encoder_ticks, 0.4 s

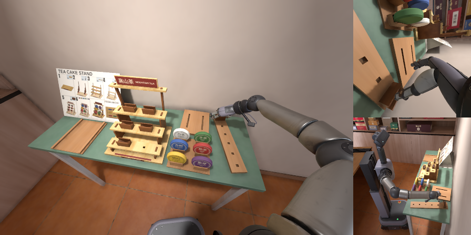R joints 116 62 49 76 -32 -48 -108, 584 -295 85, 49 -4 -87, 8 100 0, 78, tips 13 -6 104, 19 84 106, 5 85 105, -9 34 55. Torso joints 684. Base. Head -5 45. Camera 132 -10 559, 70 -6 -71, -9 -100 0
3368,2752,2609,2912,1685,1496,819,78,13,-6,104,19,84,106,5,85,105,-9,34,55,684,0,0,2048,1990,2560

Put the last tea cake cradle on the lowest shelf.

3268,2689,2656,2724,1769,1420,704,78,13,-7,105,19,85,105,5,85,105,-9,34,54,684,0,0,2048,1990,2560
